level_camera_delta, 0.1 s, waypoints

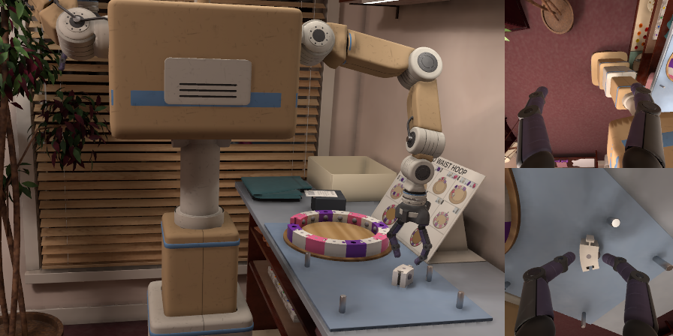R 430 549 1348, 0 100 0, 70 0 -72, 42, tips 0 -29 145, 0 29 146. L -455 101 1563, 0 100 0, 98 0 21, 126, tips 0 75 146, 0 -74 147. Base. Camera 1390, 1 23 97, 100 -4 0

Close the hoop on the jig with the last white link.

R499524500500499500499t500500500i500499500 L500500500500500500500 B500500500
